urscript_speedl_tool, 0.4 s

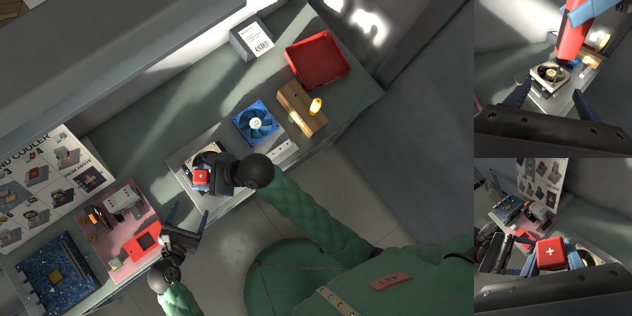R -105 1082 196, -74 67 4, 5 0 100, 42. L -131 1186 117, 28 38 88, 95 0 -30, 81. Base. Camera 2135, 0 97 23, 100 0 0

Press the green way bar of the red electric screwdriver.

speedl(in_tool([0.001, 0.001, -0.001, 0.00, 0.00, 0.00]), a=5) # right
rq_move(182) # right
speedl(in_tool([0.000, 0.000, 0.000, 0.00, 0.00, 0.00]), a=5) # left
rq_move(67) # left
set_base([0.000, 0.000, 0.000])
